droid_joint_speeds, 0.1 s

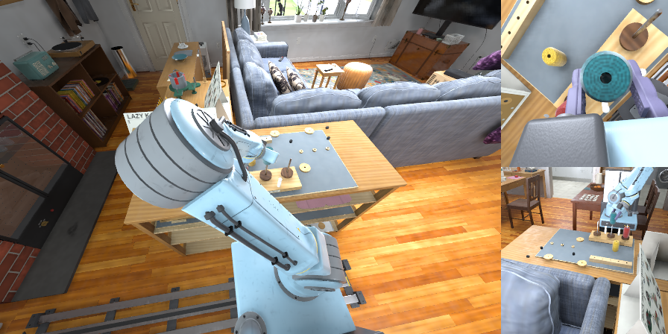R joints -75 35 -70 136 -14 7 69, 470 36 208, 49 -44 -75, -67 -75 0, 43. Torso joints 535. Base. Head -10 52. Camera 14 172 716, 61 -11 -79, -18 -98 0

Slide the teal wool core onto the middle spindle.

[0.24, 0.28, 0.31, 0.12, 0.24, -0.43, 0.19, 0.53, 0.000, 0.000, 0.000, 0.00, 0.00, 0.00]
